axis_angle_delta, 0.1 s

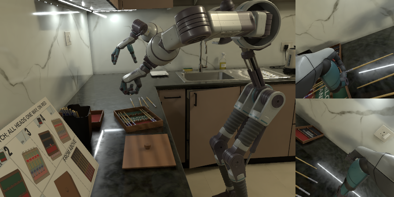R 676 -332 1066, 0 0 -100, 100 0 0, 119, tips 21 -14 152, 30 130 154, 6 130 154. L 685 -8 914, 7 -17 -98, -100 -8 -6, 0, tips 24 -48 133, 27 -69 136, 9 -55 81. Base. Camera 814 1361 1284, -16 -95 -28, -98 18 -4

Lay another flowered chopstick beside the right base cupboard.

right position: 0.0 0.0 0.1; rotation: 0.74 -0.67 0.07 0.1; index: 0.0 0.0 0.0; middle: 0.0 0.0 0.0
left position: 1.0 -3.6 -4.0; rotation: -0.12 0.97 0.21 2.6; gripper: 0.0; thumb: 0.1 -0.2 -0.1; index: 0.1 0.3 -0.2; middle: 0.0 0.0 0.0
